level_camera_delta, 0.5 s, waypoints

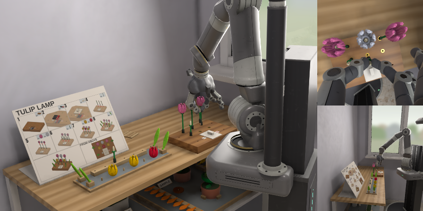R 142 664 1828, -3 95 31, 90 -11 43, 1, tips 0 -14 175, 30 94 176, 0 11 177, -30 95 176. Base. Camera 1608, -2 33 94, 100 6 0

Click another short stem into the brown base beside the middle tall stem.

R501510506501499500499t500509496i500500500m500485493r500500500 B500500500
